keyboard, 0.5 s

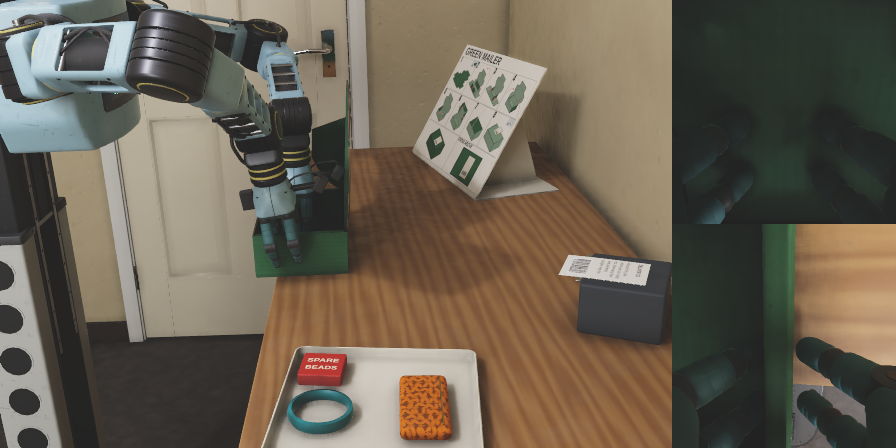R -104 492 1217, 14 99 9, 2 9 -100, 14, tips 19 -16 131, 19 15 131, -19 16 131, -19 -15 131. L -93 516 1378, 1 100 0, 0 0 -100, 40, tips 19 28 131, 19 -28 131, -19 -28 131, -19 26 131. Base. Camera 534, -2 34 94, 100 5 0

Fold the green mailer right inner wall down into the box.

R> x6 thumb 0 1 0 index 0 -1 -1 middle 0 -6 0 L> x1 ring 0 2 -1
